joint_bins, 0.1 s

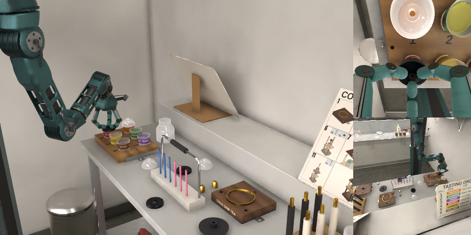R joints -53 12 110 18 -85 155, 298 344 70, 0 0 -100, -14 -99 0, 20, tips 0 -18 136, 16 9 136, -16 9 136. Torso joints 686. Base. Camera 368 -1299 736, 13 92 -36, 99 -15 -3

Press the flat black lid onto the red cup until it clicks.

128 128 127 128 129 128 35 128 128 128 128 128 128 128 128 128 128 128 128 128
